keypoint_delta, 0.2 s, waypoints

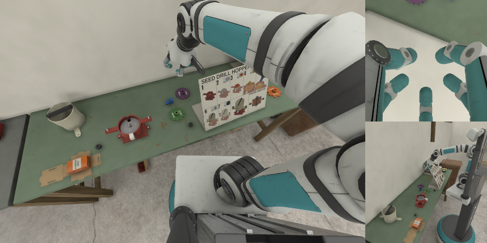R -21 391 494, -20 86 46, -95 -29 11, 47, tips 0 -31 147, 30 -9 146, 19 25 147, -19 25 146, -30 -10 147. Base. Camera 1581, 0 87 48, 100 0 0

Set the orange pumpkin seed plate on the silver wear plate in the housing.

R547483521517502498514497519t500500500i500500500m500500499r500500500l500500500
